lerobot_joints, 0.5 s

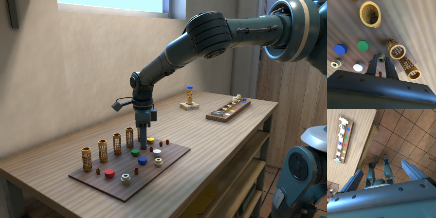R joints 115 35 -86 103 -65 103 -108, 399 -121 377, 0 0 -100, 0 -100 0, 110. L joints 91 125 -118 95 -93 61 -120, 109 640 33, 1 0 -100, 100 -1 1, 22. Torso joints 478. Base. Camera -690 648 392, 95 -9 -29, -10 -100 0
{"right_j1.pos": 115.5, "right_j2.pos": 34.9, "right_j3.pos": -85.9, "right_j4.pos": 102.7, "right_j5.pos": -65.0, "right_j6.pos": 102.9, "right_j7.pos": -108.5, "right_grip.pos": 100, "left_j1.pos": 90.6, "left_j2.pos": 125.3, "left_j3.pos": -118.4, "left_j4.pos": 95.2, "left_j5.pos": -92.9, "left_j6.pos": 61.5, "left_j7.pos": -120.0, "left_grip.pos": 20, "t1.pos": 478.5, "forward.pos": 0.0, "left.pos": 0.0, "turn_left.pos": 0.0}

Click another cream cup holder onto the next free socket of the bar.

{"right_j1.pos": 115.4, "right_j2.pos": 35.0, "right_j3.pos": -86.0, "right_j4.pos": 102.8, "right_j5.pos": -65.1, "right_j6.pos": 102.8, "right_j7.pos": -108.5, "right_grip.pos": 100, "left_j1.pos": 90.0, "left_j2.pos": 126.9, "left_j3.pos": -114.5, "left_j4.pos": 97.7, "left_j5.pos": -93.3, "left_j6.pos": 65.0, "left_j7.pos": -119.1, "left_grip.pos": 14, "t1.pos": 479.1, "forward.pos": -0.2, "left.pos": 0.0, "turn_left.pos": 0.0}
